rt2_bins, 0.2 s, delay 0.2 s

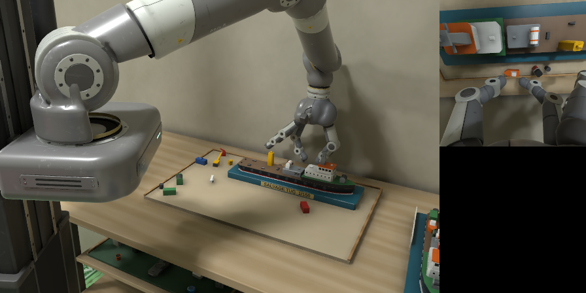R 525 479 71, 0 0 -100, -85 52 0, 25, tips 0 -25 176, 30 124 157, 0 23 178, -30 125 157. Base. Camera 332 -660 567, -6 92 -39, 100 7 1

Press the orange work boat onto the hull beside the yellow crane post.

0 128 127 118 129 127 128 213 128 128 128 128 128 128 128 128 128 128 128 128 128 128 128
